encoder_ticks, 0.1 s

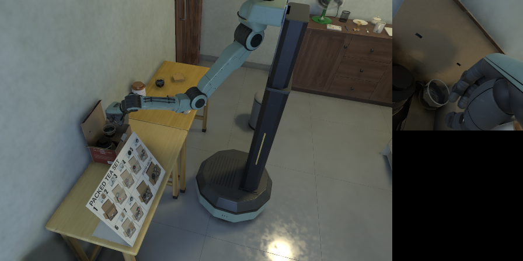R joints -46 39 71 -42 -89 46, 656 397 903, 10 -21 -97, 97 -18 14, 16, tips 19 39 148, 31 74 150, 8 74 149, -13 48 80. Torso joints 607. Base. Camera -54 1312 1881, 20 -70 -68, -95 -31 4
1521,2496,2851,1567,1031,2572,16,19,39,148,31,74,150,8,74,149,-13,48,80,607,0,0,2048

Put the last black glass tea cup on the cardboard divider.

1521,2496,2851,1567,1031,2572,27,18,27,152,30,89,154,7,66,144,-13,48,80,607,0,0,2048
